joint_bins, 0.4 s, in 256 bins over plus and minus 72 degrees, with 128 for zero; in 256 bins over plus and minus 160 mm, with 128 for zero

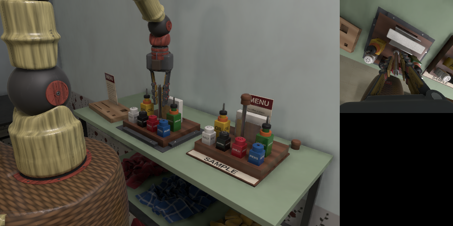R joints -1 1 33 103 0 44 164, 511 8 131, 0 0 -100, 28 -96 0, 24. Torso joints 213. Base. Camera -282 -547 460, 78 50 -37, 54 -84 1

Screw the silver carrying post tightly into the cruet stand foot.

128 128 128 128 128 128 128 46 128 128 128 128
